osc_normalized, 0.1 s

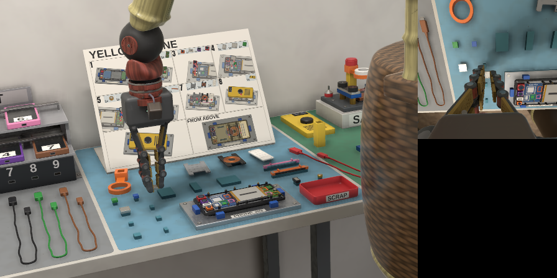R 547 322 866, 1 1 -100, -21 -98 -1, 10. Base. Camera -623 825 1386, 83 -45 -33, -50 -87 -7

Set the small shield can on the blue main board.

[-0.081, -0.065, 0.002, 0.035, -0.008, 0.000, 0.88, 0.000, 0.000, 0.000]
